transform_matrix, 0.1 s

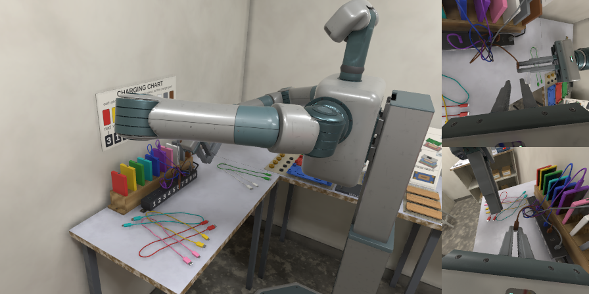R 548 -21 150, 0 78 -63, 92 -26 -31, 11. L 516 37 197, -1 -56 -83, 0 -83 56, 26. Base. Camera -51 961 733, 44 -80 -41, -86 -50 6
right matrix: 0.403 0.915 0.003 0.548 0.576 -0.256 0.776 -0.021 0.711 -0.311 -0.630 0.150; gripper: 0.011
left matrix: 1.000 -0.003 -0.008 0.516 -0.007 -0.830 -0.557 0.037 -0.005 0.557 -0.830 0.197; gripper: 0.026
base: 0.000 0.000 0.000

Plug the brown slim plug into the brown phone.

right matrix: 0.305 0.952 0.004 0.556 0.535 -0.176 0.826 -0.013 0.788 -0.250 -0.563 0.150; gripper: 0.000
left matrix: 1.000 -0.003 -0.005 0.532 -0.005 -0.828 -0.561 0.023 -0.002 0.561 -0.828 0.181
